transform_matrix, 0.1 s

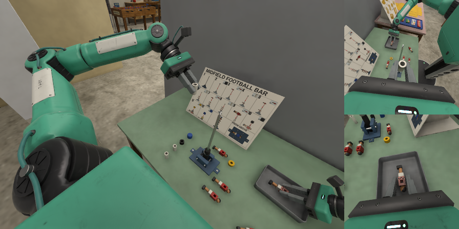R 542 -166 26, 8 73 -68, 99 -11 1, 26. L 456 257 362, -3 -81 -59, -100 4 1, 19. Base. Camera 116 55 608, 54 48 -69, 66 -75 0
right matrix: 0.068 0.994 0.084 0.542 0.679 -0.108 0.726 -0.166 0.731 0.008 -0.682 0.026; gripper: 0.026
left matrix: -0.017 -0.999 -0.033 0.456 -0.590 0.037 -0.806 0.257 0.807 0.005 -0.590 0.362; gripper: 0.019
base: 0.000 0.000 0.000

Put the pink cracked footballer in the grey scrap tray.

right matrix: 0.068 0.994 0.084 0.542 0.678 -0.108 0.727 -0.166 0.732 0.008 -0.682 0.027; gripper: 0.036
left gripper: 0.015
